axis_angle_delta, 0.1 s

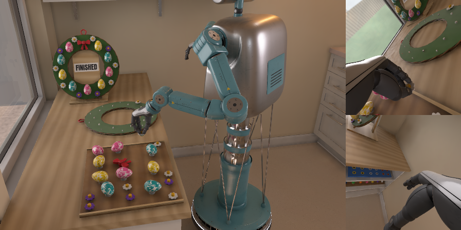R 442 -203 202, 0 0 -100, 100 0 0, 96, tips 15 -12 123, 21 106 124, 4 106 125. L 228 473 73, 7 2 -100, -96 -28 -7, 6, tips 14 -34 125, 25 -57 127, 6 -52 124. Base. Camera -621 1267 719, 58 -69 -44, -77 -64 -1

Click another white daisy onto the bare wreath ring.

right position: 0.0 0.0 0.0
left position: 7.0 -0.7 1.9; rotation: -0.04 0.37 -0.93 4.2; gripper: 0.0; thumb: 0.2 -1.0 -0.3; index: -0.2 0.8 -0.3; middle: 0.0 0.1 -0.1
